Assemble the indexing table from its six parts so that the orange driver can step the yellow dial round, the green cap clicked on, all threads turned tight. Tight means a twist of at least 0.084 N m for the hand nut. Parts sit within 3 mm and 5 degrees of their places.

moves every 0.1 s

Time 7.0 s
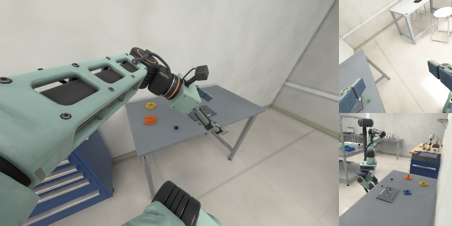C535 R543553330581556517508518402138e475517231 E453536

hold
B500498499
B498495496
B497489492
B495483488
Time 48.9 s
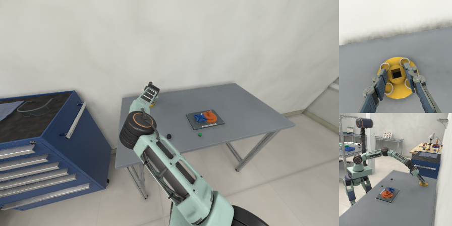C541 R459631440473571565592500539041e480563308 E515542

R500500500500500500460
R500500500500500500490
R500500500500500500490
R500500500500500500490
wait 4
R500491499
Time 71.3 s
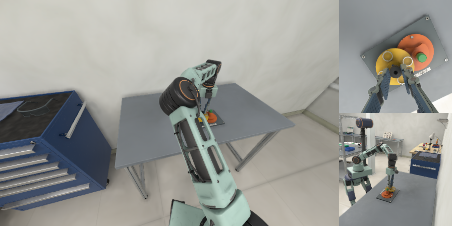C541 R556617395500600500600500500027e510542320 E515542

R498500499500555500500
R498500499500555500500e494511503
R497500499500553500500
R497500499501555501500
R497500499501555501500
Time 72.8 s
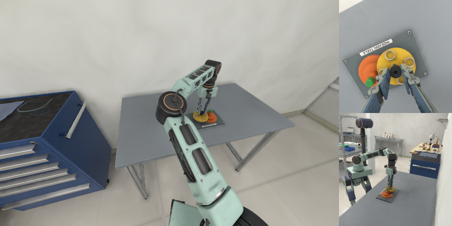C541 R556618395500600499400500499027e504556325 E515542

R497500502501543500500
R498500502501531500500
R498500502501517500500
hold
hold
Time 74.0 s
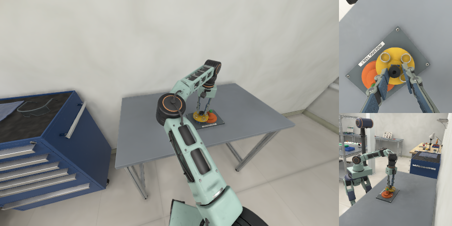C541 R555618395500600500401500513034e504558325 E515542

R500500500500450500500
R500500499500445500500
R500499500499445500500e503489496
R500499500499444500500
R501500500500444500500
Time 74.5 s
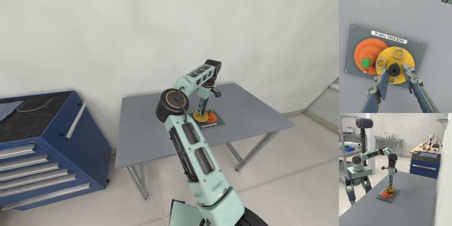C541 R555617395499600500437499422034e505553324 E515542

R501500500500445500500
R500500500499444500500e504488496
R500500500500444499500
R500500500500445500500
R500500500499445500500
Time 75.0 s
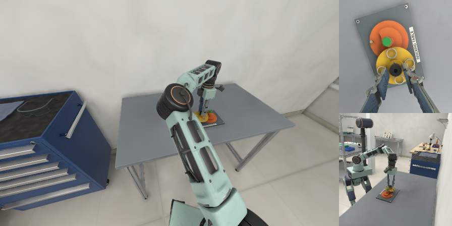C541 R555618395500600500525500403034e507548322 E515542

R501500501499444500500e508488496
R499500500500444500500
R500499500500445500500
R500500500500444500500e507488496
R500500500499445500500
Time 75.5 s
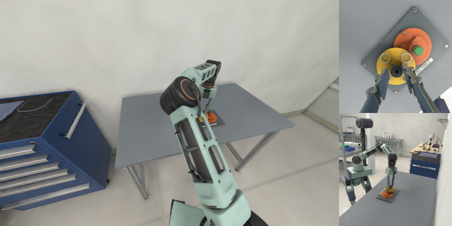C541 R555618395500600500599500484034e511541320 E515542

R500500500499446500500e509488495
R500500500500445500500
R501499500500445500500
R500500500500445500500e503496498
R499500501499445500500
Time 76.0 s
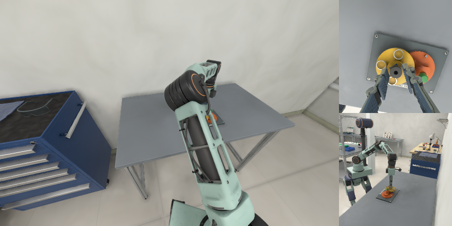C541 R555618395500600500565500576034e515536318 E515542

R500500500499446500500e500500500
R500500500500456500500
R500501499500470500490e498501500
R500500500500494500500
R500500500500518500500
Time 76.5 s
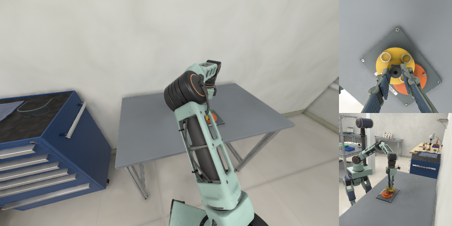C541 R555618395500600500522500597027e514537318 E515542

R500500501500538500500
R500500500500550500500
R499500500501554500496e492510503
R499500500501555500500
R499500500501555500500
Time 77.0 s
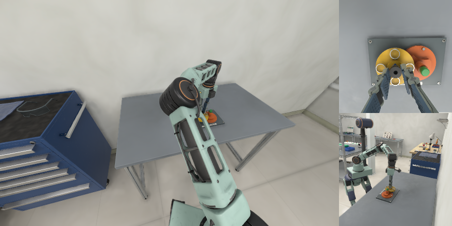C541 R555617395500600500592500539027e510542320 E515542

R499500499500556500500e492510503
R498500499500555500500
R498500499500556500500
R498500499500556500500e494511502
R497500499500556500500
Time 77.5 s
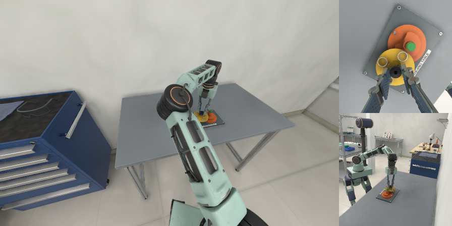C541 R556618395500600500586500449027e507549322 E515542

R497500499500555500500
R497500499500555500500
R497500500501555500500e496508502
R496500500501556501500
R496500500501555501500
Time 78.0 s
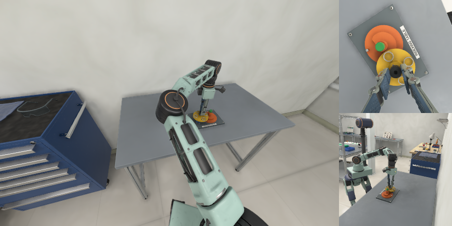C541 R556618395501600500490500401027e504554324 E515542

R496500500501555501500
R496500501501555501500e500499499
R496500501501556501500e501496499
R497500501501556501500e499502500
R497500501501555500500e500497499
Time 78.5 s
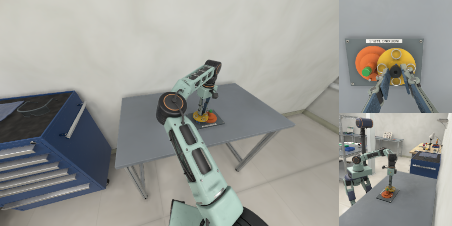C541 R556618395500600499409500458027e504557325 E515542

R497500502501554500500
R497500502502554500500e498502500
R497500502502543500500
R498500502501531500500
R498500502501517501500
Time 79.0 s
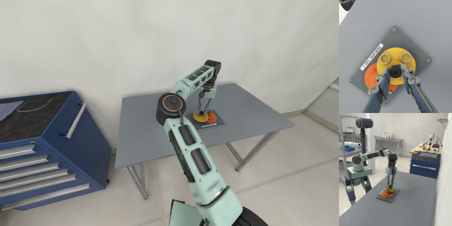C541 R556618395500600499406501535027e504558325 E515542

hold
hold
R500500500500500500500
hold
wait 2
R499500501500488500510
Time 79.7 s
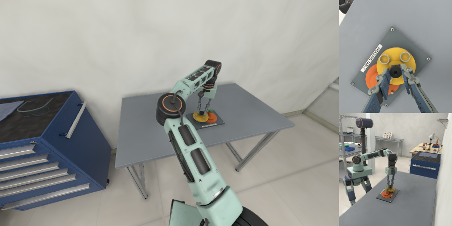C541 R556618395500600499407500537027e504558325 E515542

R498500502500474500507
R498500501500461500500
R500500500500450500500
R500500500499445500500
R500500500499444500500e505487497
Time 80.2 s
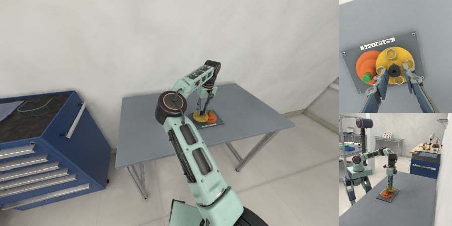C541 R555618395500600500407500463034e504555324 E515542

R500500500499445500500
R501499500500445500500
R500500500500445500500
R501500500499444500500
R500500500499443500500e506488497
